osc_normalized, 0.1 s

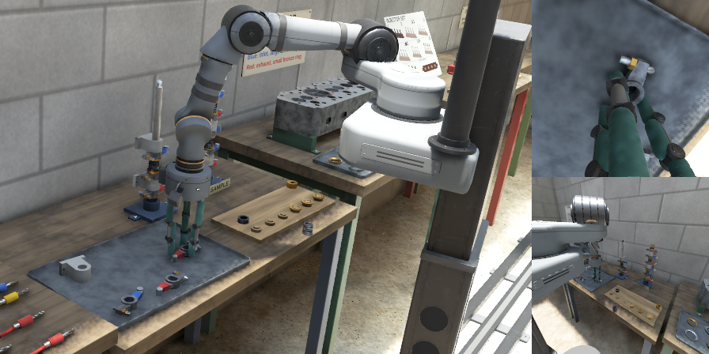R 485 150 25, 1 0 -100, -61 -79 -1, 38. Base. Camera -172 1478 812, 31 -87 -37, -92 -38 12

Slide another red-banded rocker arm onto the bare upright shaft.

[0.000, 0.000, 0.080, 0.000, 0.000, 0.000, 0.45, 0.000, 0.000, 0.000]
